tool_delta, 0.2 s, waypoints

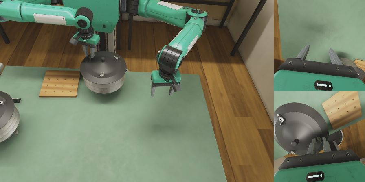R -187 730 795, 1 100 0, -95 1 30, 23. L 162 702 547, 1 100 0, -99 1 -11, 70. Camera 945, 6 79 62, 100 -8 0

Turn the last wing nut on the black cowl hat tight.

R500523469500500500540 L500500500
